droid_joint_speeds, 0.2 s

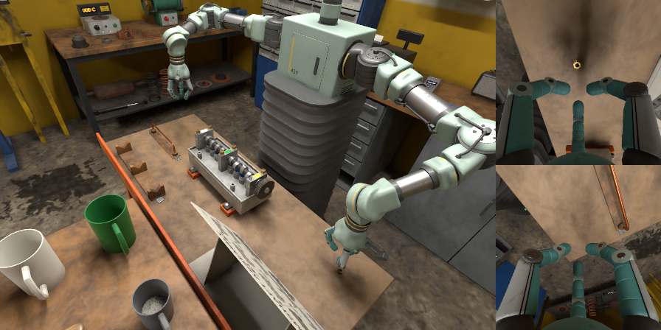R joints 92 81 -101 114 -123 99 -118, 376 -450 201, 0 0 -100, 50 -86 0, 27, tips 0 -22 147, 18 11 147, -19 10 147. L joints 72 77 -100 104 -123 75 38, 374 468 74, -1 0 -100, 87 49 -1, 28, tips 0 22 132, 19 -11 133, -19 -11 133. Torso joints 495. Base. Camera 885 609 780, -50 -57 -65, -77 63 5

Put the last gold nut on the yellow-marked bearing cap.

[0.00, 0.00, 0.00, 0.00, 0.00, 0.00, 0.00, 0.80, 0.000, 0.000, 0.000, 0.000, 0.000, 0.000, 0.000, 0.000, 0.000, -0.24, -0.10, -0.01, -0.33, 0.15, -0.33, -0.07, 0.80, 0.000, 0.000, 0.000, 0.000, 0.000, 0.000, 0.000, 0.000, 0.000, 0.000, 0.000, 0.000, 0.00]
